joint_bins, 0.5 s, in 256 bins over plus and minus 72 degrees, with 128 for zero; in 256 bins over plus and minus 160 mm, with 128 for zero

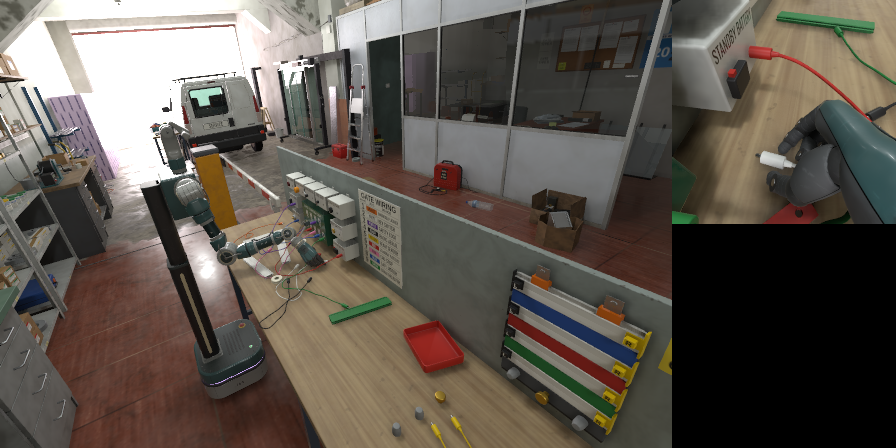R joints 11 10 19 90 -25 -66 93, 552 -453 876, 58 -4 -81, -12 -99 -4, 12, tips 15 28 124, 15 66 126, 7 43 74, -10 40 66, -21 39 60. Torso joints 800. Base. Camera 12 -1770 1763, 39 81 -44, 87 -48 -11

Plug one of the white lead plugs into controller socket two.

127 130 125 127 129 128 132 30 128 128 128 128 128 127 128 128 128 128 128 128 128 128 128 128 128 128 128
